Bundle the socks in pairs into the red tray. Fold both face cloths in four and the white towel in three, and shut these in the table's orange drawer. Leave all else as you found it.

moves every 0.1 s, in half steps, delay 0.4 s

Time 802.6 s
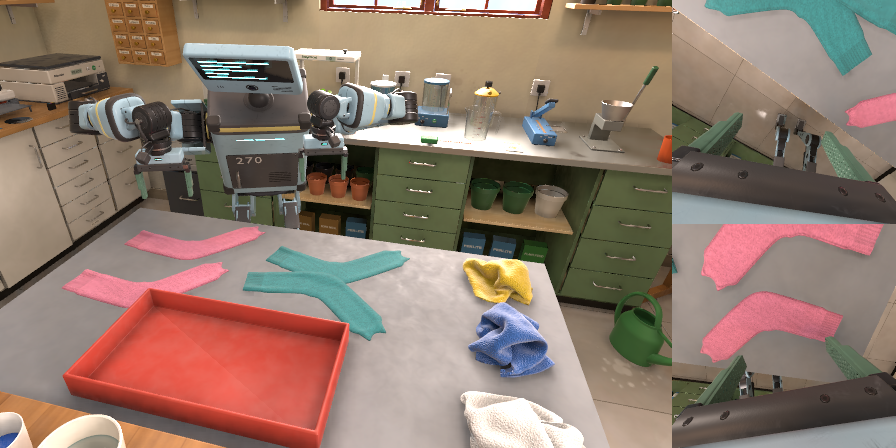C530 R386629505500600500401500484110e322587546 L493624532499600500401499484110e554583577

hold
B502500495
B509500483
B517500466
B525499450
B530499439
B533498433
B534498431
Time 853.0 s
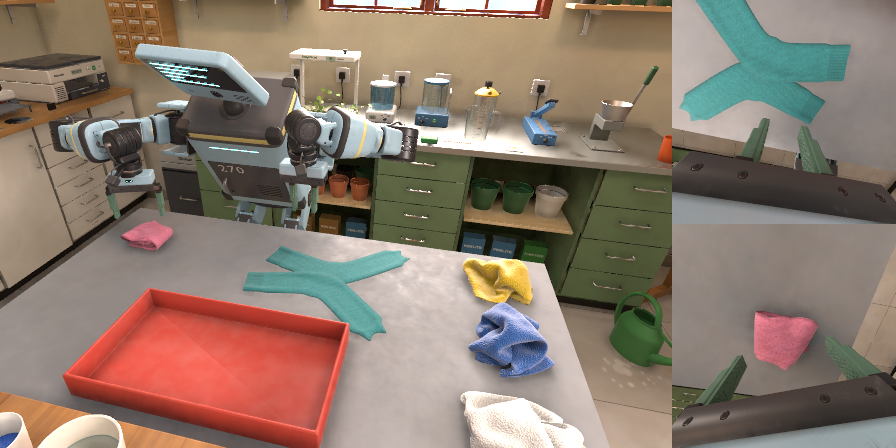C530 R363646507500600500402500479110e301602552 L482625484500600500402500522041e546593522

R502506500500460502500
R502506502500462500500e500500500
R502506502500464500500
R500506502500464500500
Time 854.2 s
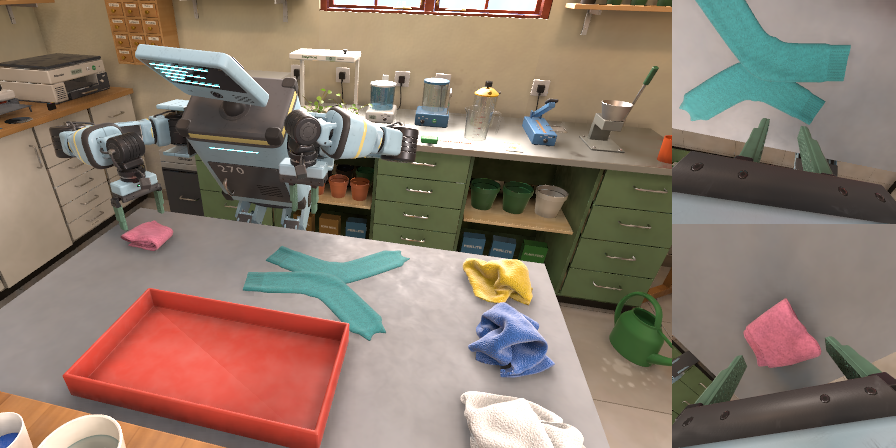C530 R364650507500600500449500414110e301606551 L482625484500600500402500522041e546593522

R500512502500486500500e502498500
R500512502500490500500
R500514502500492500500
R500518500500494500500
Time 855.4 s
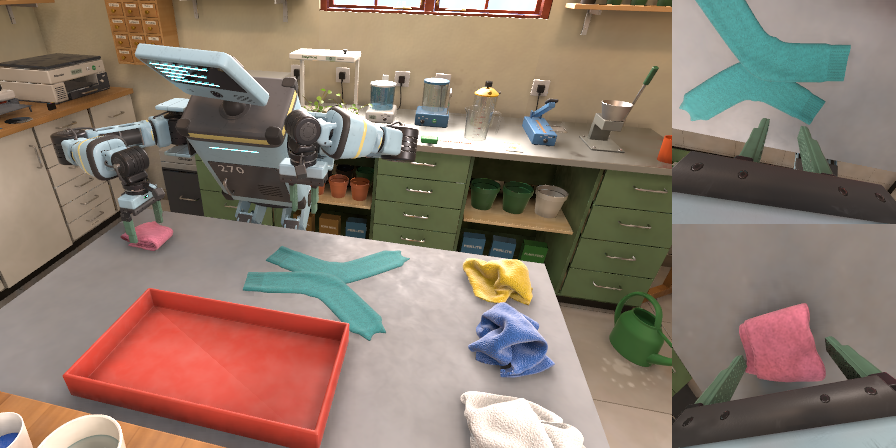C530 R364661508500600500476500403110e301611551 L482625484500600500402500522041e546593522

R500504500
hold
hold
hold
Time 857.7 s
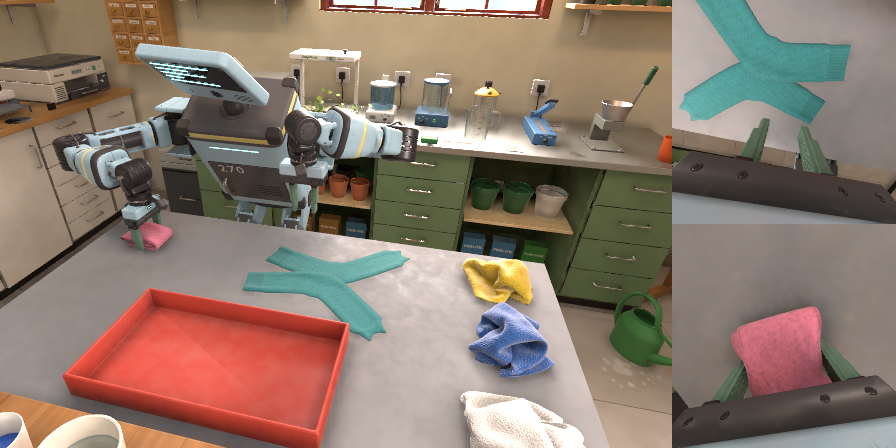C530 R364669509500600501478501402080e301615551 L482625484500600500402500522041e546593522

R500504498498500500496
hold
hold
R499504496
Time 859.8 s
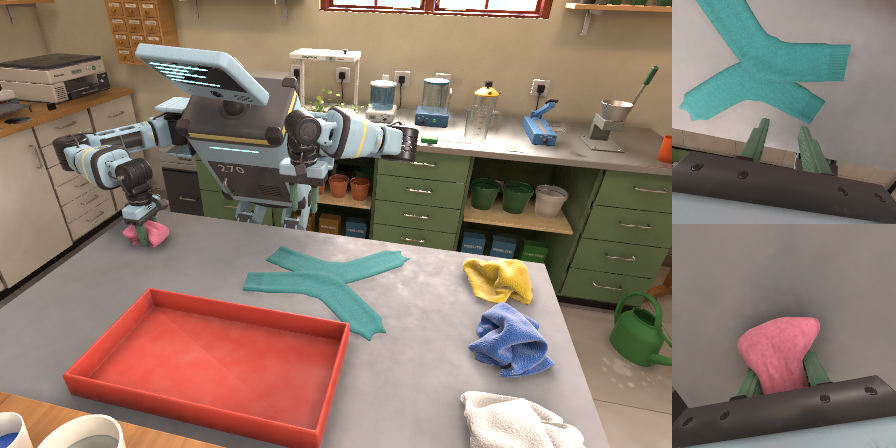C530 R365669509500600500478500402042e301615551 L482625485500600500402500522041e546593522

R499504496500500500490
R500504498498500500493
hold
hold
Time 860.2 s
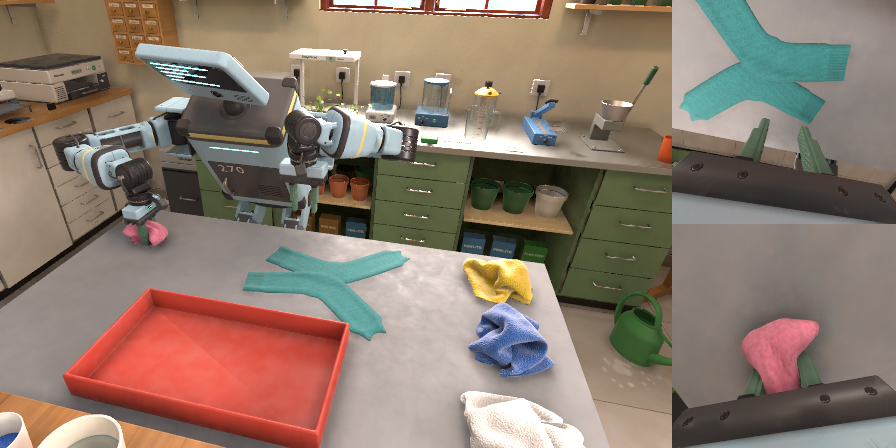C530 R365669509500600500478500402030e301615551 L482625484500600500402500522041e546593522

hold
R500504498500500500490
R500504498500500500490
R500502498500500500490
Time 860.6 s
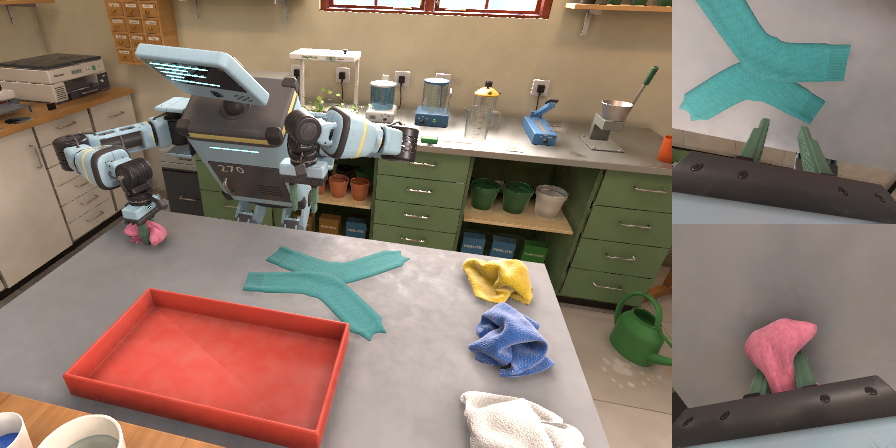C530 R365669509500600500478500402022e301615551 L482625485500600500402500522041e546593522

R500502498498500500490
R500502498498500500491
hold
hold
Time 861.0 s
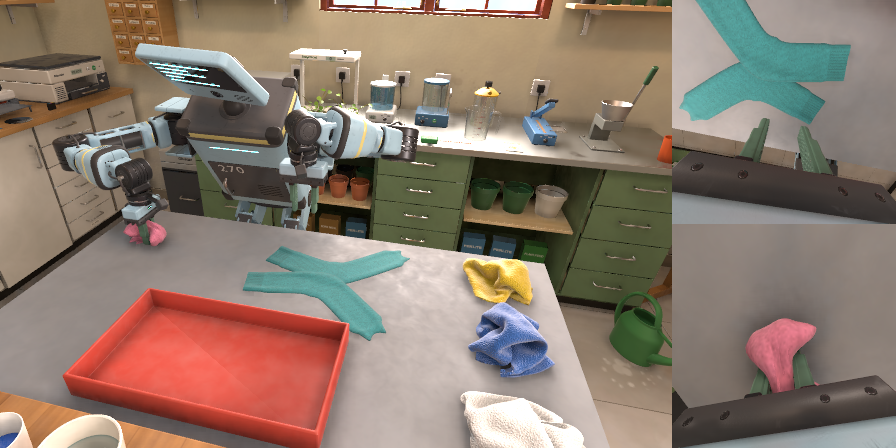C530 R365669509500600500478500402020e301615551 L482625484500600500402500522041e546593522

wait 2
R497470496500492500500e498480500
R495438493500484500500e498464500
R494424491500478500500e504458497
R494430491500476500500
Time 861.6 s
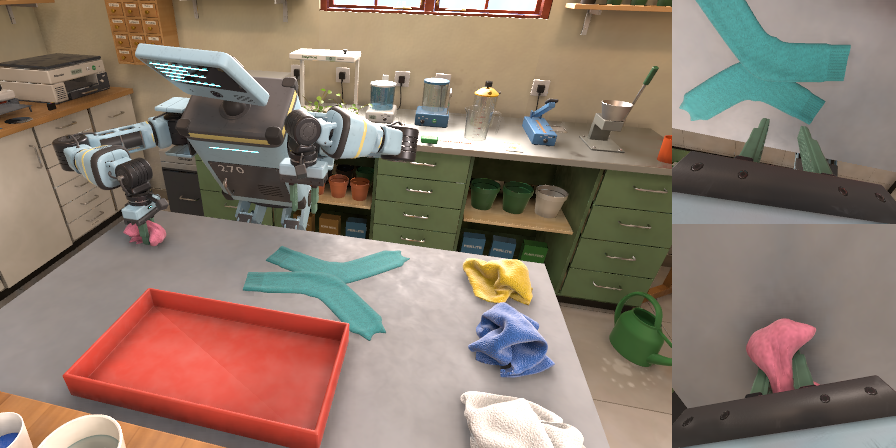C530 R364669509500600500478500402019e301615551 L482625484500600500402500522041e546593522

R494446489500474500500
R491462487500474500500
R489472484500472502500
R488476480500470500500
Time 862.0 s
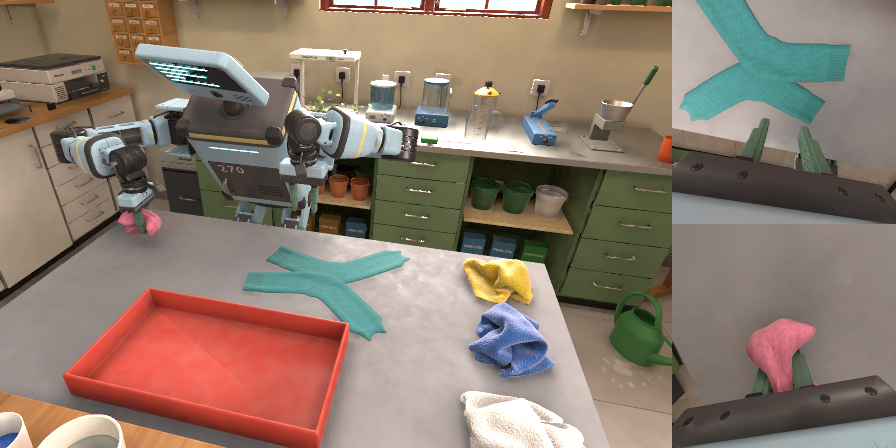C530 R363656507500600500490500401018e301609551 L482625484500600500402500522041e546593522

R488478480500466500500
R486480478498466500500
R483482477498466500500
R483484475500466502500
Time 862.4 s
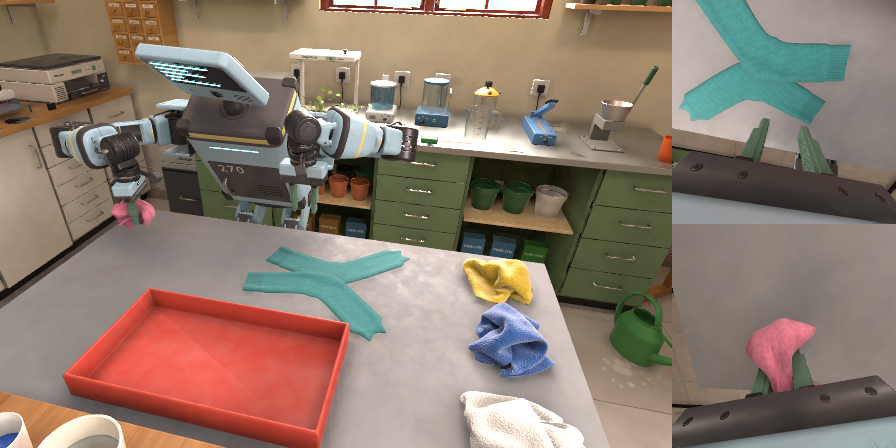C530 R361648503500600500513500401018e302605551 L482625484500600500402500522041e546593522

R483486475500466502500
R485486474500466500500
R485486476500466500500
R485488476500468500500e504492497
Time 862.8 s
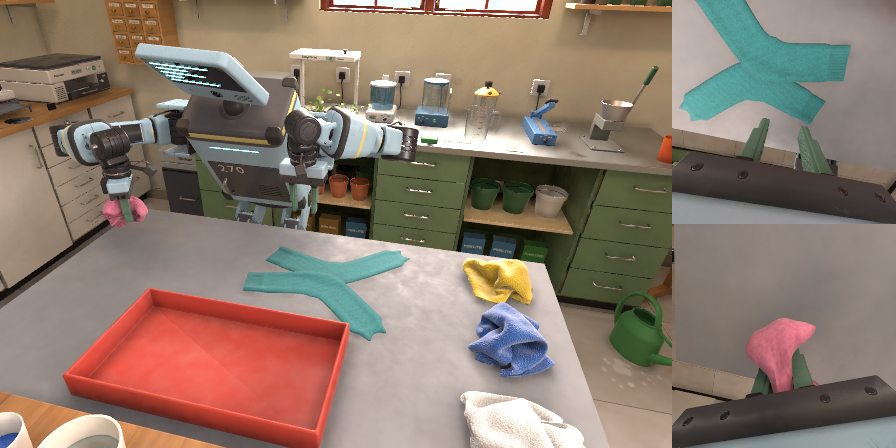C530 R358644498500600500537500407018e303604550 L482625484500600500402500522041e546593522

R485490476498470500500e504492497
R486490478498472500500e504494497
R488488482500474500500e504494497
R489490486500478500500
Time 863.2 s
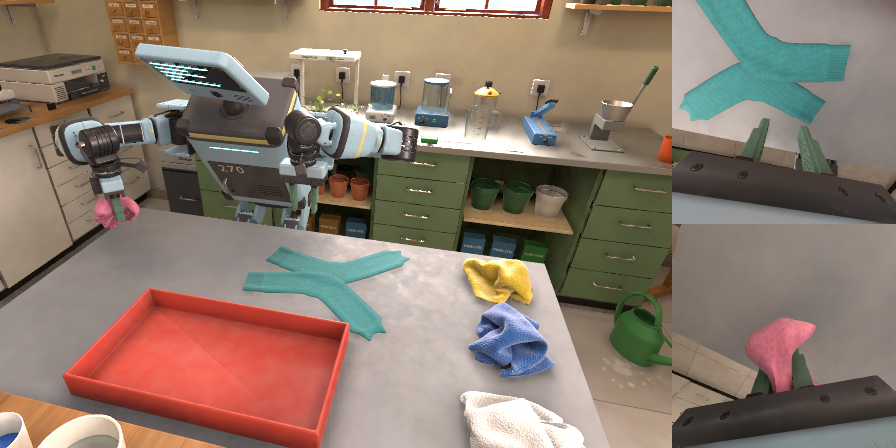C530 R355641494500600500556500417018e304604549 L482625484500600500402500522041e546593522

R494496491500486502500
hold
hold
hold
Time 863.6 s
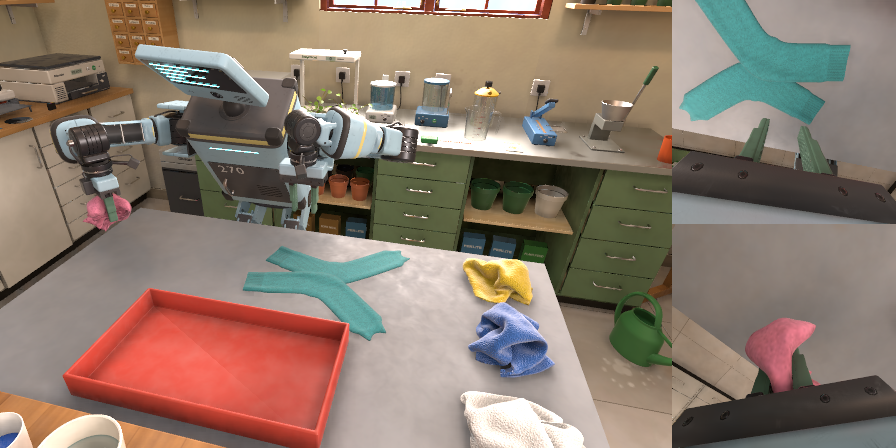C530 R352639489500600500571500429017e305602548 L482625484500600500402500522041e546593522

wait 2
B500501500
B500502500
B500504500
B500506500
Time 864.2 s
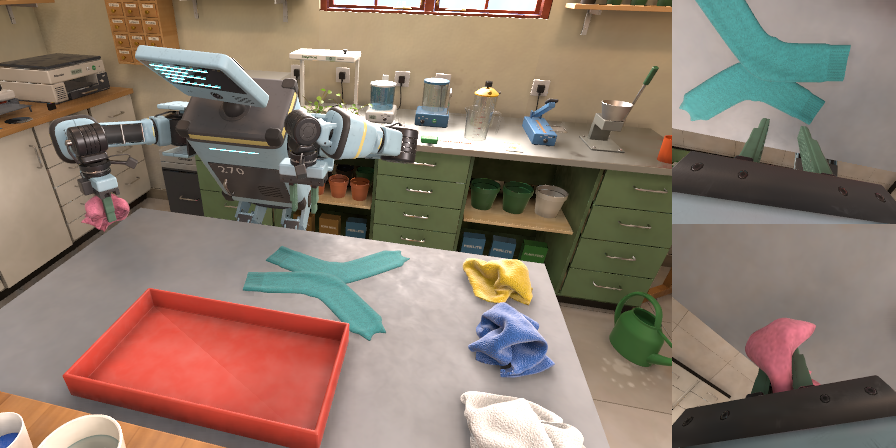C530 R351639489500600500573500432017e305602547 L482625484500600500402500522041e546594521

B500507500
B500508500
B500509500
B500510500
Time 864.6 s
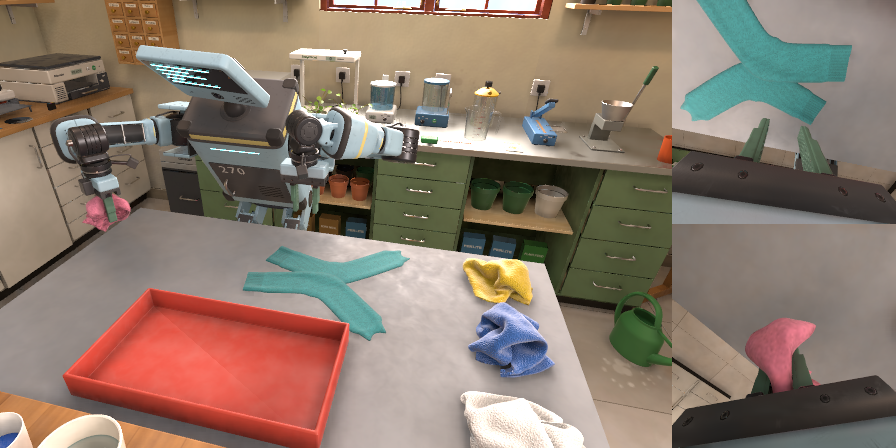C530 R353639488500600500573500432017e307602547 L484625484500600500402500522041e547594521

B500510500
B500510500
B500510500
B501510500
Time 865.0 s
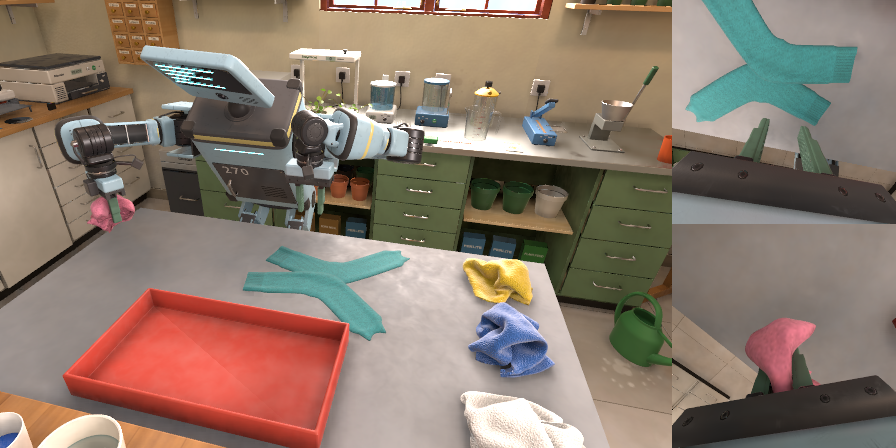C530 R356639487500600500573500432017e309602546 L487625483500600500402500522041e550594521

B501510500
B500509500
B500508500
B500507500
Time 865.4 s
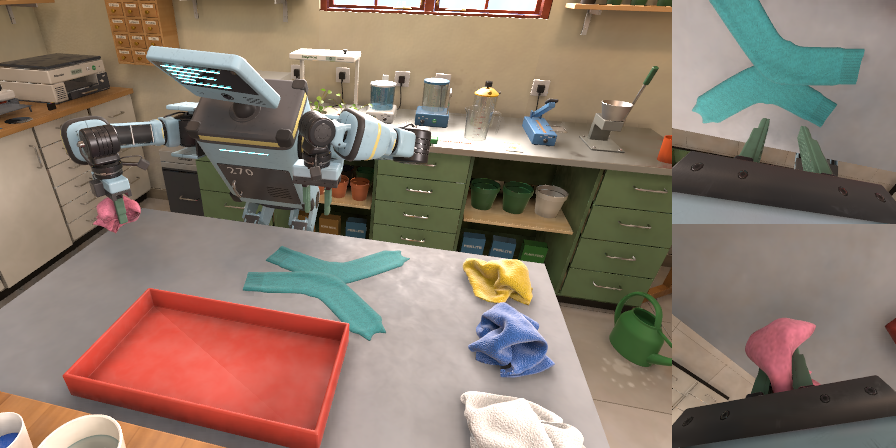C530 R360639486500600500573500432017e314602545 L491625482500600500402500522041e554594520

B500506500
B500505500
hold
B500502500
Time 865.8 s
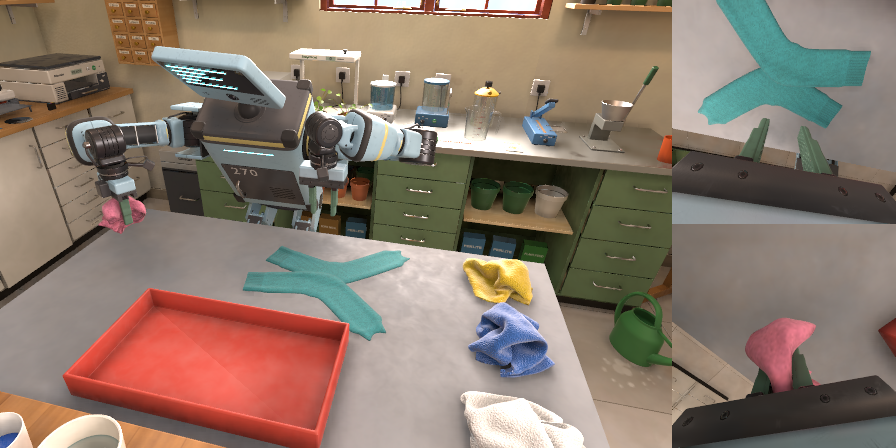C530 R364639486500600500573500432017e317602544 L495625481500600500402500522041e558594519

hold
B500502500
B500503500
B500504500
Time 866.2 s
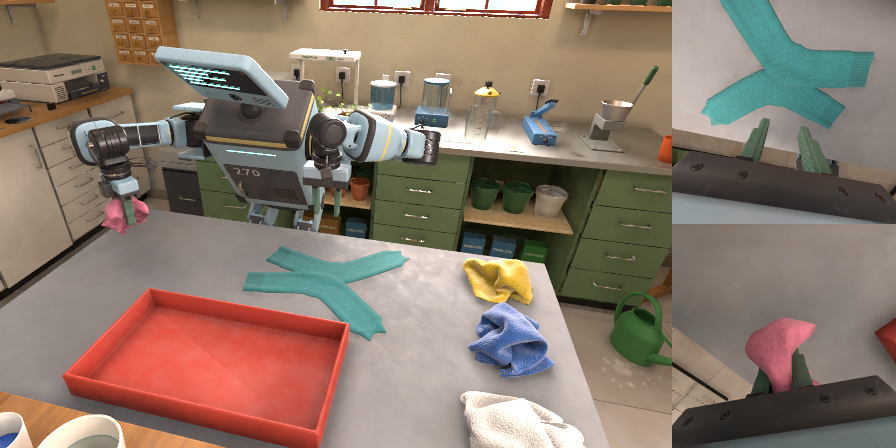C530 R366639485500600500573500432017e319602544 L497625481500600500402500522041e560594518

B500506500
B500507500
B500508500
B500509500
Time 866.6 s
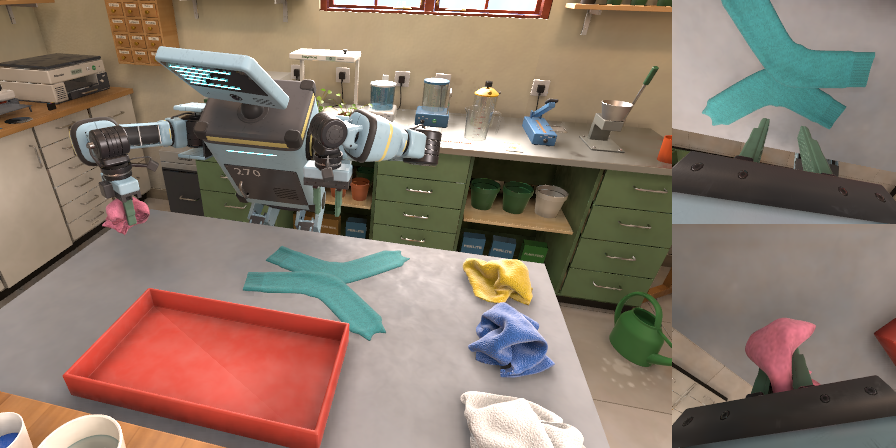C530 R367639485500600500573500432017e320602544 L498625481500600500402500522041e561594518

B501510500
B501511500
B500511500
B500510499
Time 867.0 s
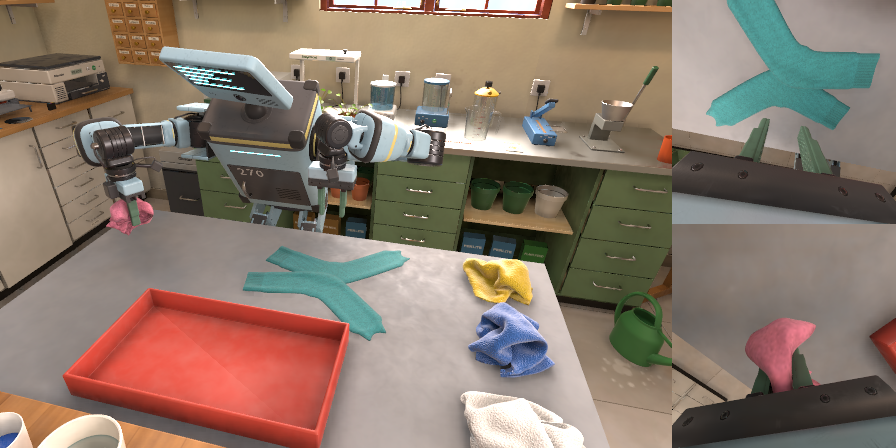C530 R370639484500600500573500432017e323602543 L501625480500600500402500522041e563594517

B500510500
B500510500
B500509500
B500507500
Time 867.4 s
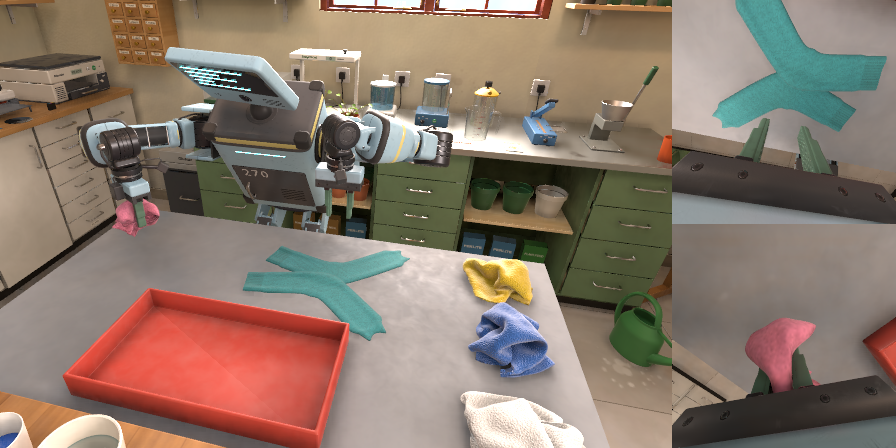C530 R374639483500600500573500432017e327602542 L505625479500600500402500522041e568594516

B500506500
B500505500
B500504500
B500503500
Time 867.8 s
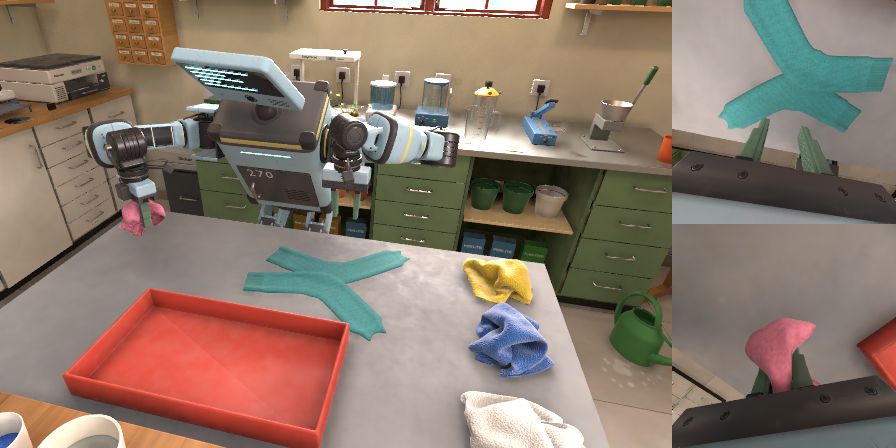C530 R378639482500600500573500432017e332602541 L509625478500600500402500522041e572594515

hold
hold
B500502500
B501504500
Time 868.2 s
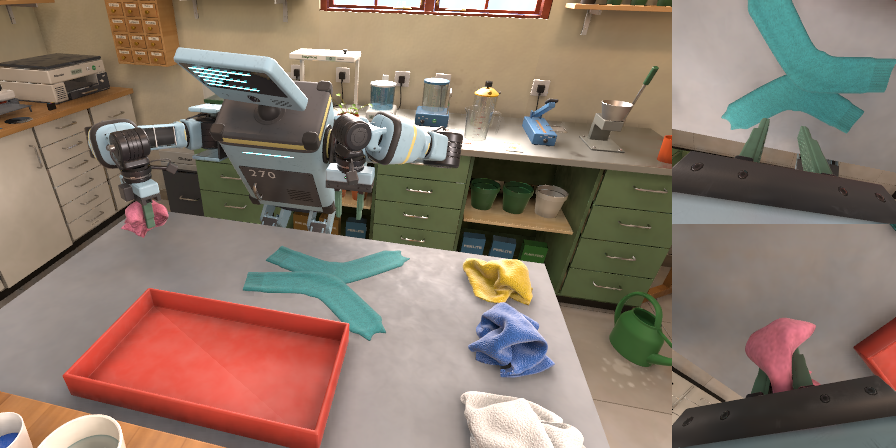C530 R380639482500600500573500432017e334602540 L511625477500600500402500522041e574594514

B501506500
B500507500
B500507500
B500508500
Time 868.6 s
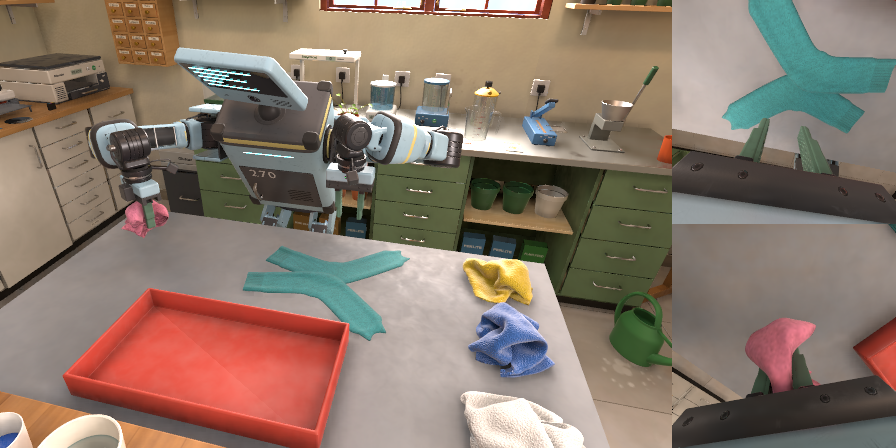C530 R380639482500600500573500432017e334602540 L511625477500600500402500522041e575594514

B500509500
B500510500
B500511500
B500511500
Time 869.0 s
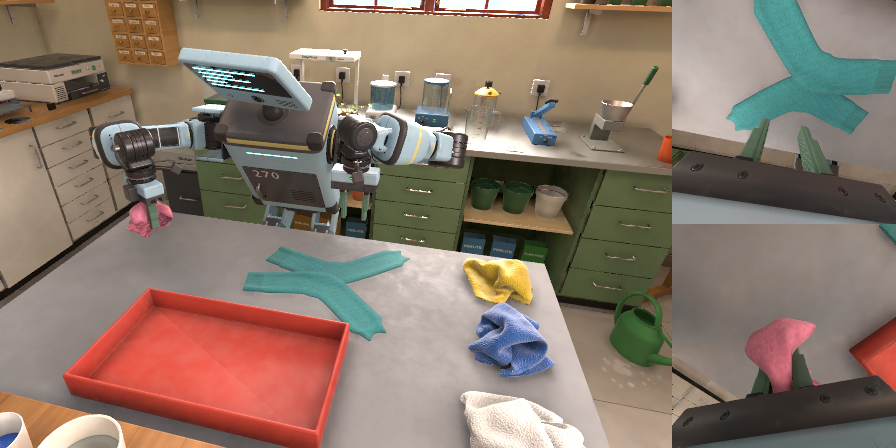C530 R384639481500600500573500432017e338602539 L515625476500600500402500522041e578594513

B500510500
B501510500
B501510500
B500509500
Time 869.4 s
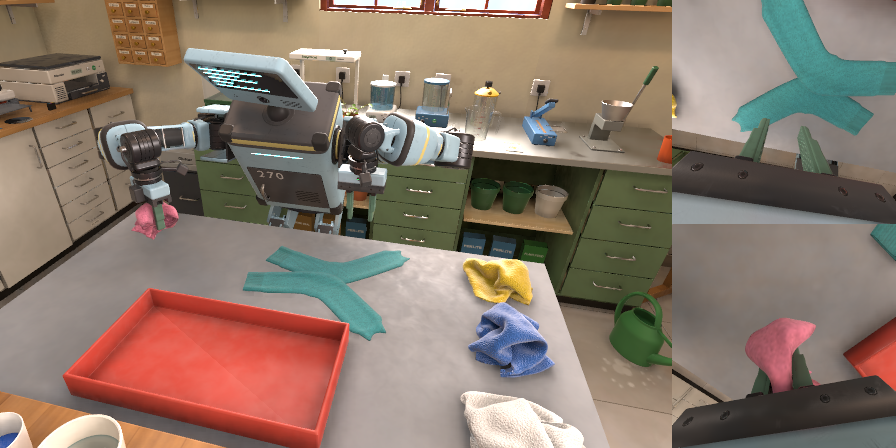C530 R388639480500600500573500432017e342602538 L519625475500600500402500522041e582594512

B500508500
B500506500
B500505499
B500504500
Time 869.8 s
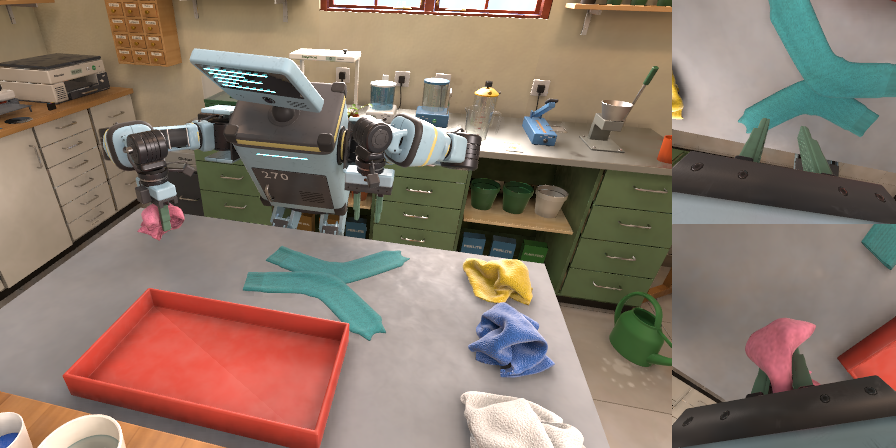C530 R392639478500600500573500432017e345602537 L523625474500600500402500522041e586594511

B500503500
hold
hold
B500502500
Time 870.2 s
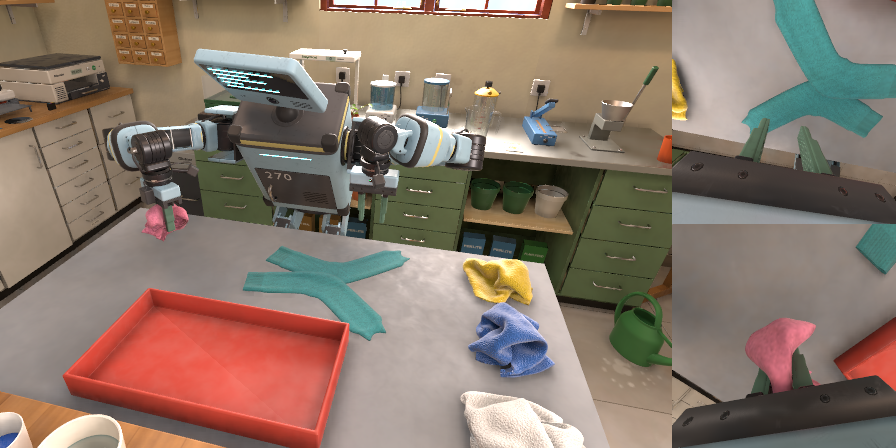C530 R394639478500600500573500432017e348602537 L525625473500600500403500522041e588594511

B500504500
B500505500
B500506500
B500507500
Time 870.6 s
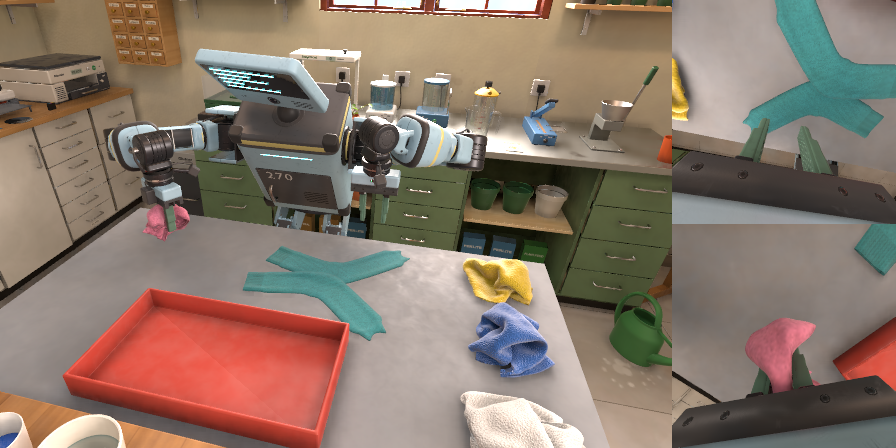C530 R395639478500600500573500432017e349602537 L526625473500600500402500522041e589594510

B500508500
B500509500
B501510500
B501511500
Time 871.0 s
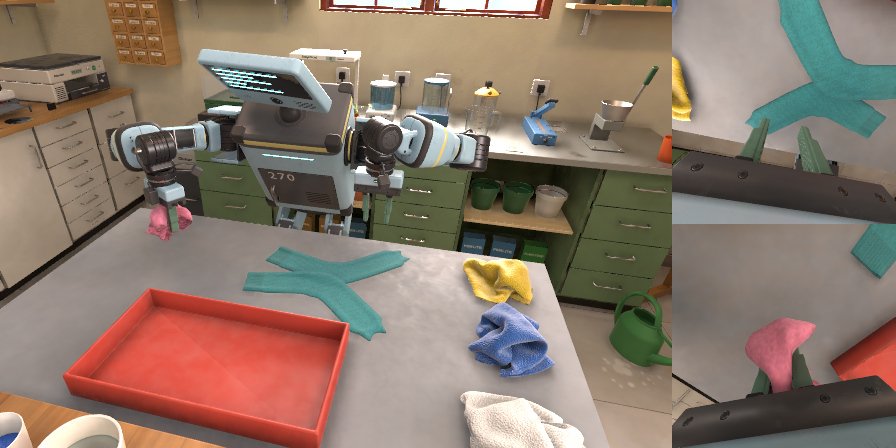C530 R397639477500600500573500432017e351602536 L528625473500600500402500522041e591594510

B500511500
B500510500
B500510500
B500510500
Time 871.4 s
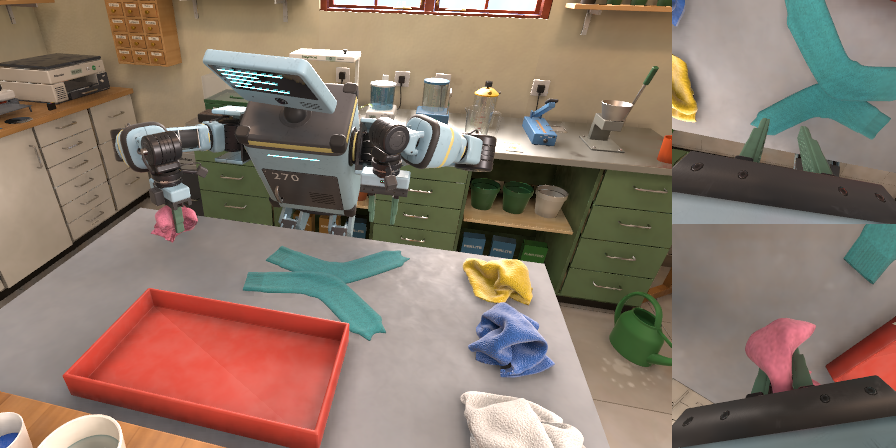C530 R401639476500600500573500432017e354602535 L532625472500600500402500522041e595594509

B500509500
B500508500
B500507500
B500506500
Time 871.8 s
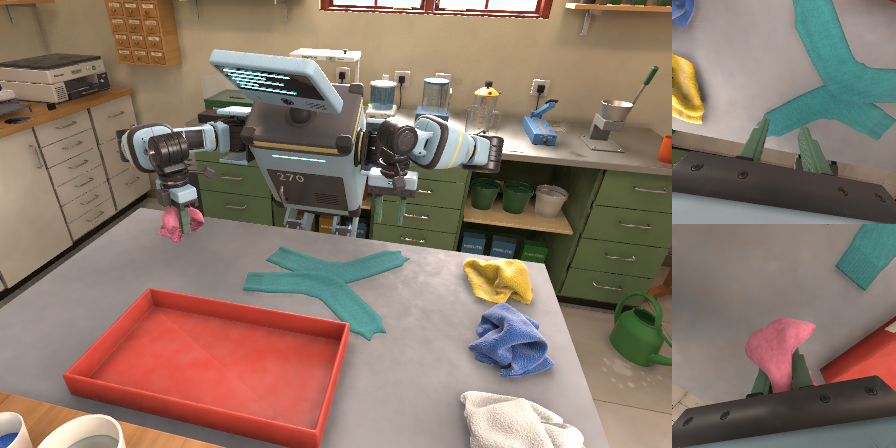C530 R405639475500600500573500432017e359602534 L536625471500600500402500522041e599594508

B500505500
B500504500
hold
hold
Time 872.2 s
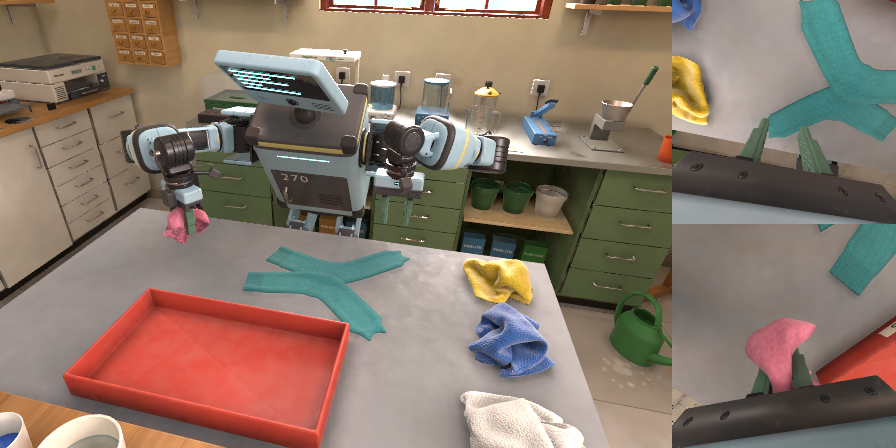C530 R409639474500600500573500432017e363602533 L540625470500600500402500522041e603594507

B501501500
B501503499
B500504500
B500505500
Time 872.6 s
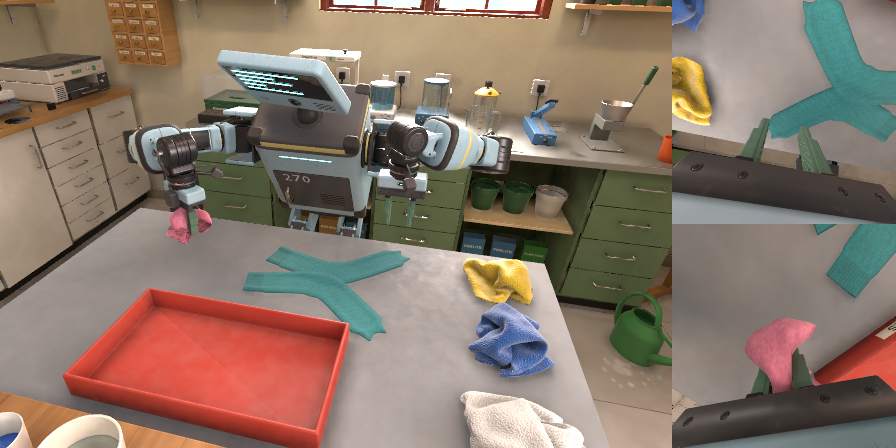C530 R410639474500600500573500432017e364602533 L541625470500600500402500522041e604594507

B500507500
B500508500
B500509500
B500510500
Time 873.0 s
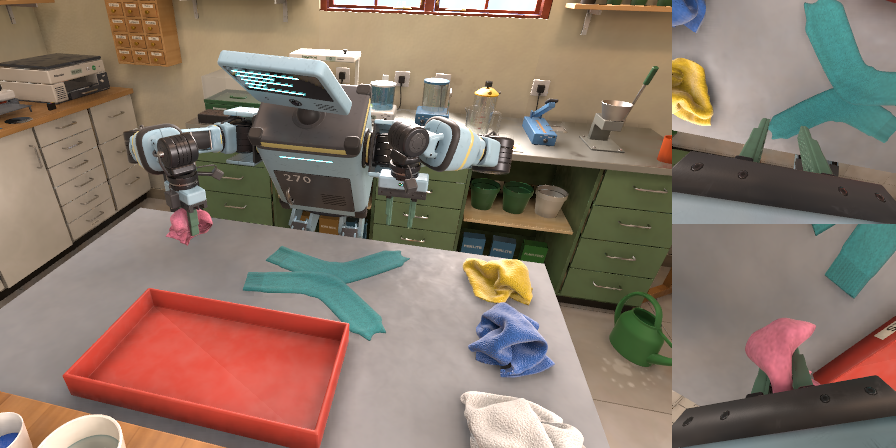C530 R411639474500600500573500432017e364602533 L542625469500600500402500522041e605594506

B500510500
B500510500
B500510500
B500510500
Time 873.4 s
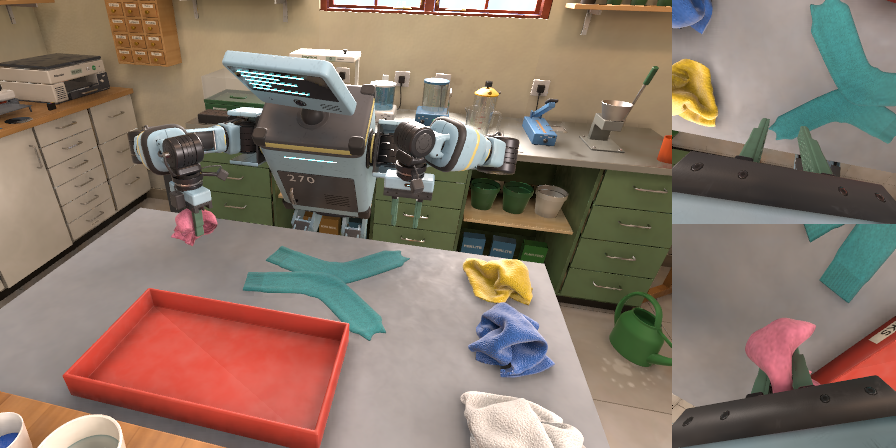C530 R415639473500600500573500432017e369602532 L546625468500600500403500522041e609594505

B501510500
B501510500
B500509500
B500508500
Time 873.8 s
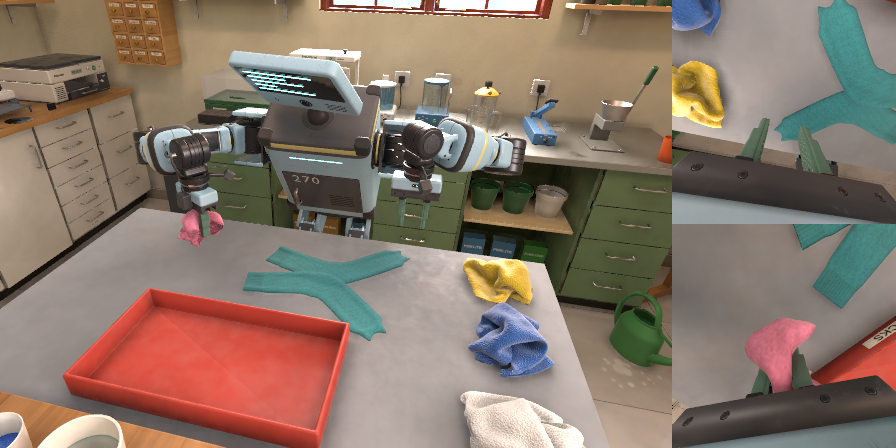C530 R418639472500600500573500432017e372602531 L550625467500600500403500522041e612594505

B500506500
B500505500
B500504500
hold
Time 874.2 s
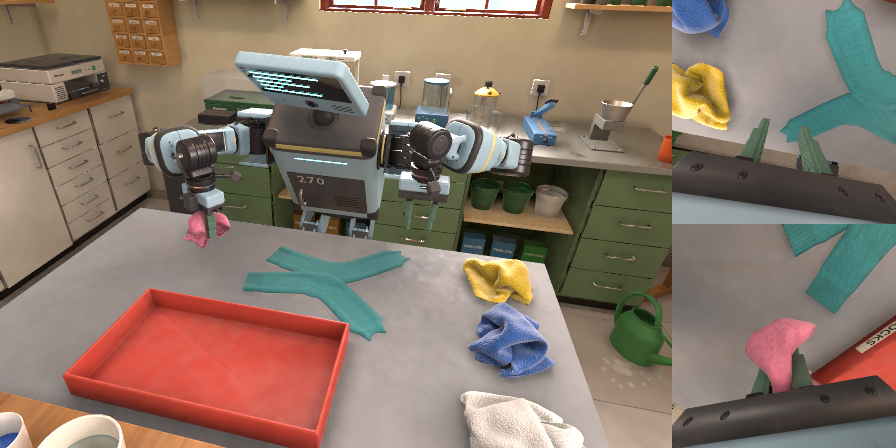C530 R422639471500600500573500432017e376602530 L554625466500600500403500522041e616594503

hold
B500501500
B500502500
B500504500
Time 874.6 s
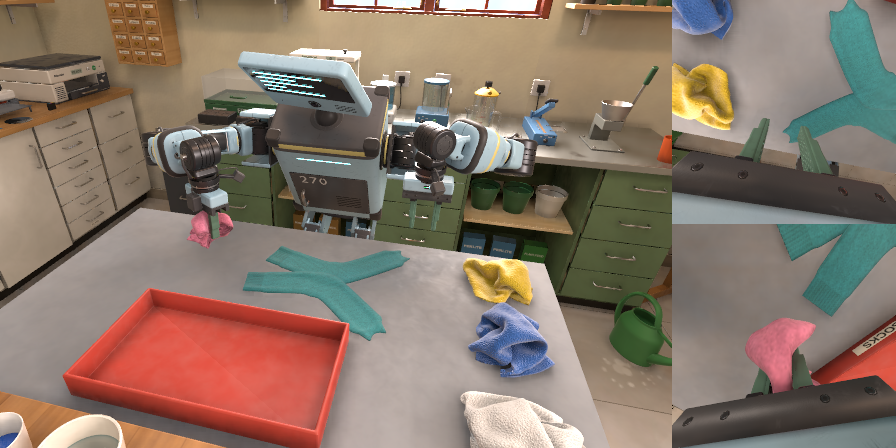C530 R424639470500600500573500432017e378602529 L556625466500600500403500522041e619594503

B500506500
B500507499
B500508499
B500508500
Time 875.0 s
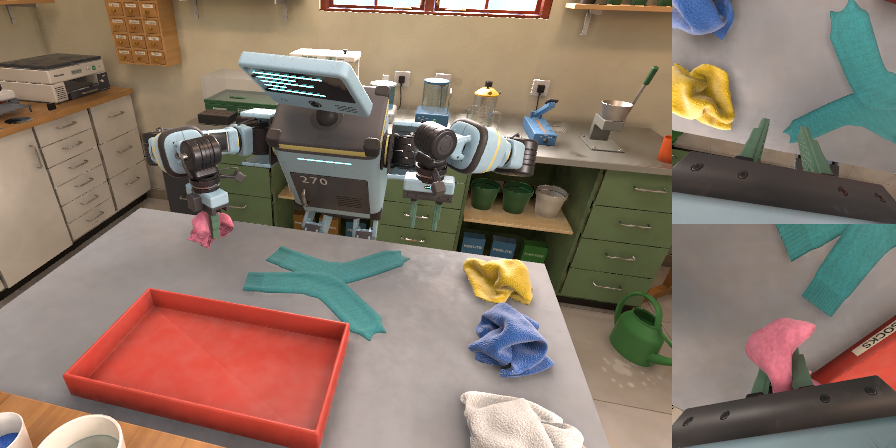C530 R425639470500600500573500432017e379602529 L556625466500600500403500522041e619594503

B500509500
B501510500
B501511500
B500511500
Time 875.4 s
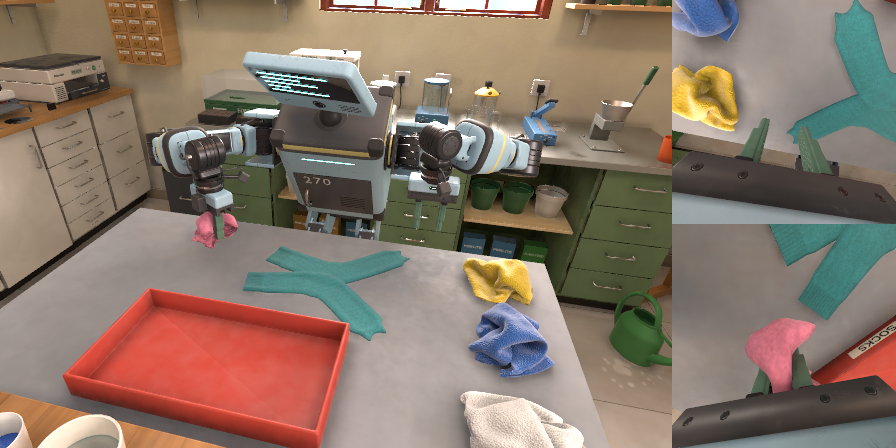C530 R428639470500600500573500432017e381602529 L559625465500600500403500522041e622594502

B500510500
B500509500
B500509500
B500509500
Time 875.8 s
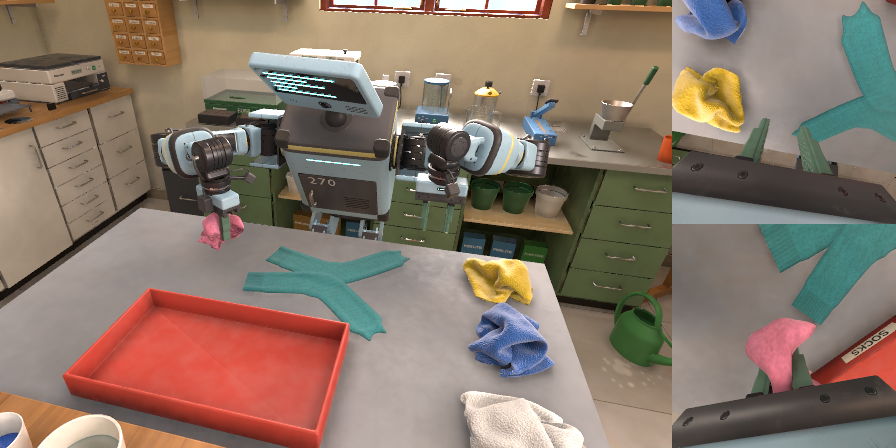C530 R432639468500600500573500432017e385602527 L563625464500600500403500522041e626594501

B500508500
B500506500
B500504500
B500503500
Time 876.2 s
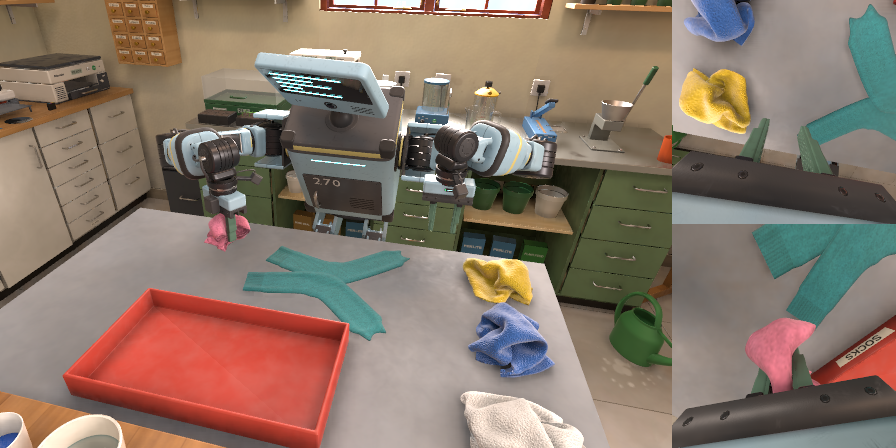C530 R436639467500600500573500432017e390602527 L567625463500600500403500522041e630594500

hold
B500501500
B500503500
B500505500
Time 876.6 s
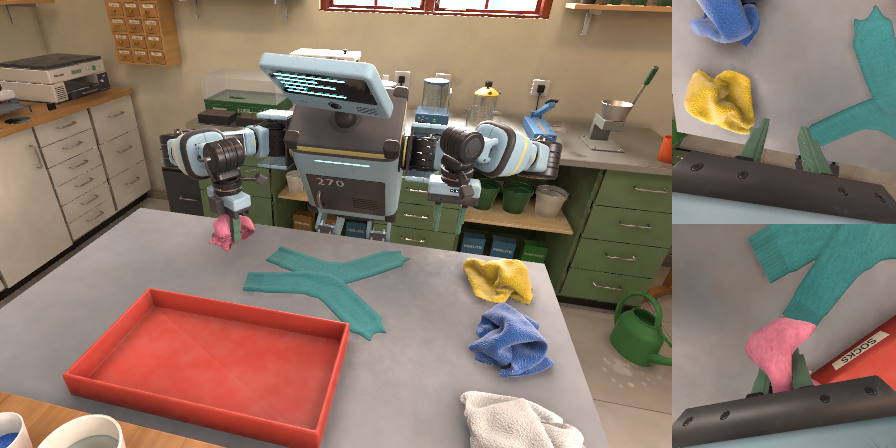C530 R438639467500600500573500432017e392602526 L569625462500600500403500522041e633594499

B501507500
B501509500
B500510500
B500509500
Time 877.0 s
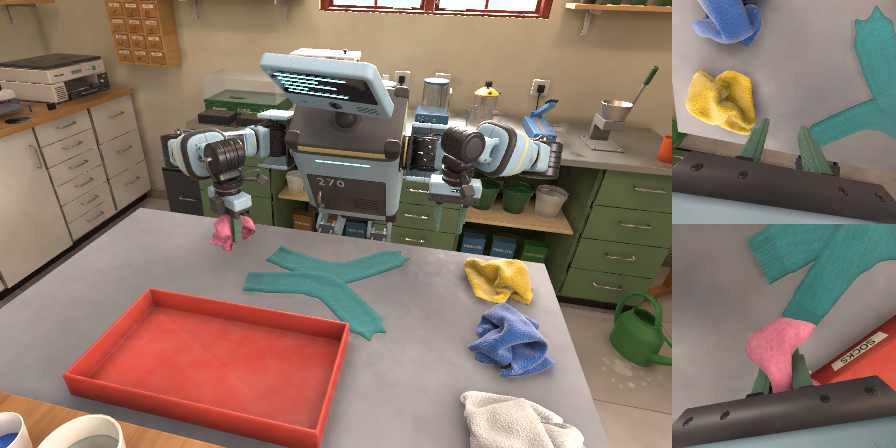C530 R439639467500600500573500432017e394602526 L570625462500600500403500522041e634594499

B500506500
B500503500
hold
hold
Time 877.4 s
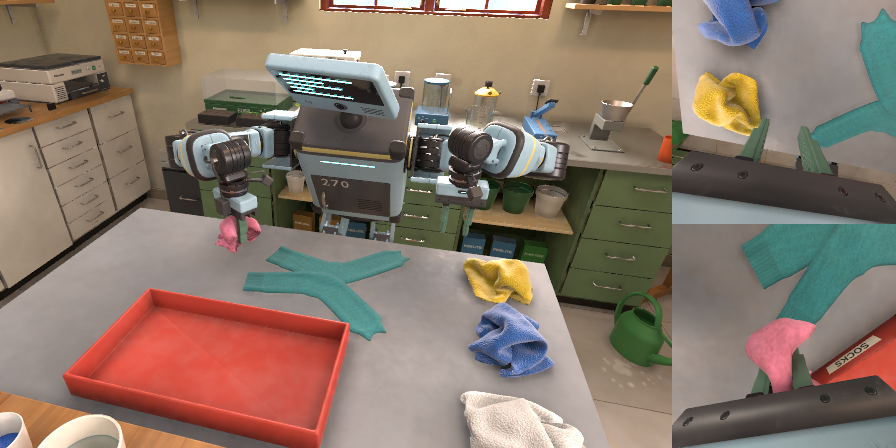C530 R443639466500600500573500432017e397602525 L575625461500600500403500522041e638594498

hold
hold
R484500470494496501500
R470500441488492502500
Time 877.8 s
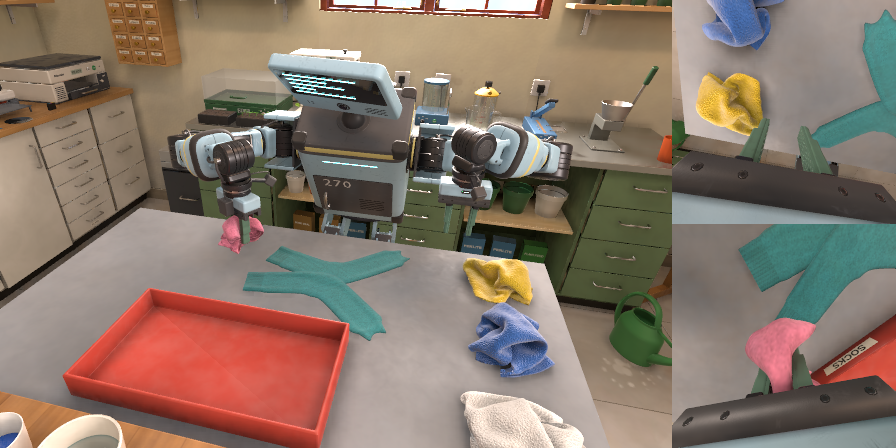C530 R444639465500600500573500432017e398602524 L575625461500600500403500522041e639594498

R461502422484490503500
R457502417483488505500
R454500411481488506500e519496484
R454500409481488506500e523494481
R454500409481488506500e528496476
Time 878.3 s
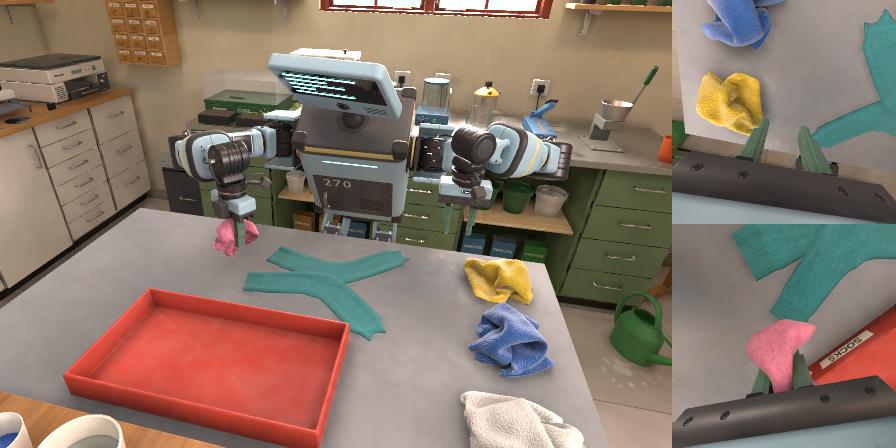C530 R441639459499600496575498433017e399602523 L575625461500600500403500522041e638594498

R456504411481488508500
R461500416479488508500
R465506425481488508500
R468512429481490508500
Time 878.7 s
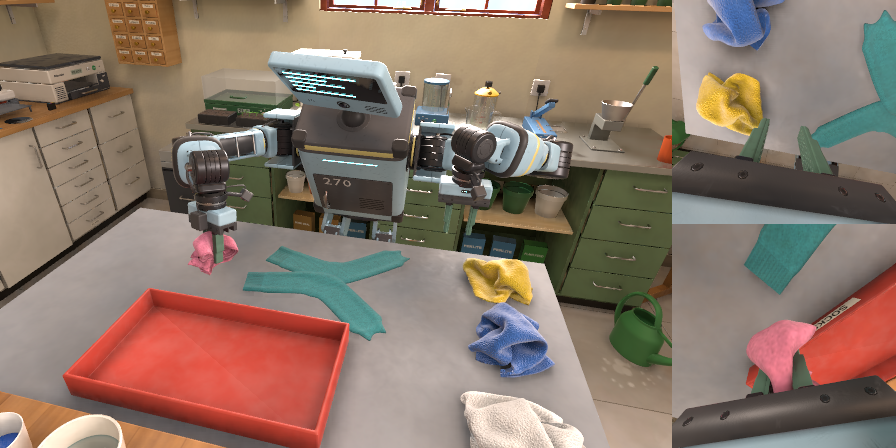C530 R431639441496599483580493440017e404601519 L575625461500600500403500522041e639593498

R470522430479490508500
R473532434479490508500
R475538442481490508500
R481540457487494507500
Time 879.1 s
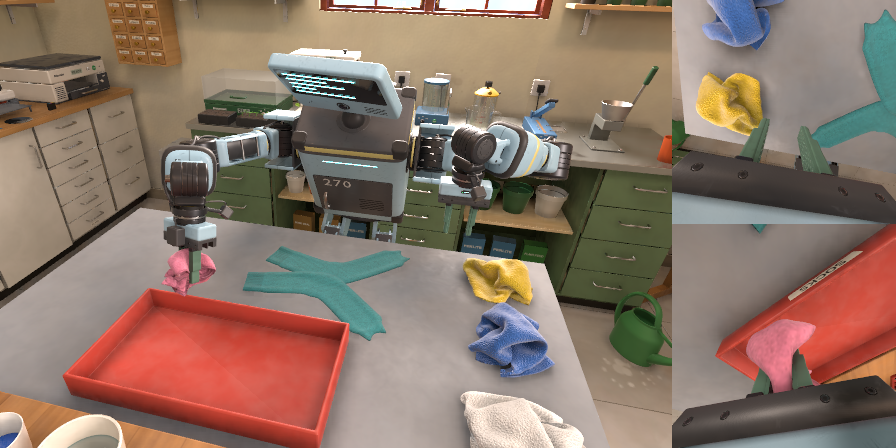C530 R422640424493595470585490448017e411602514 L575625461500600500403500522041e638594498

R490542471493496503500
R495542483
R498544490
R498544492
